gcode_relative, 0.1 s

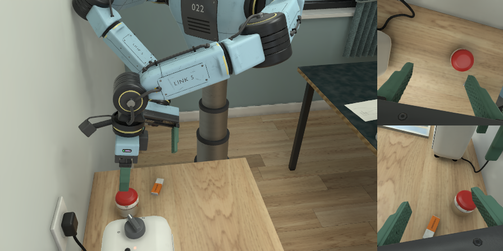R 444 110 155, 67 53 -52, 74 -53 41, 90. L 598 148 193, 16 -9 -98, -68 -73 -5, 78. Camera 933 608 713, -64 -51 -58, -61 79 -2

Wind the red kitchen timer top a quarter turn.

T1 G91 G1 X-0.3 Y1.1 Z-0.5 A0.3 B-0.1 C-0.8 S90.0
T2 G91 G1 X-0.5 Y-0.8 Z-1.0 A0.0 B0.0 C-0.3 S78.0
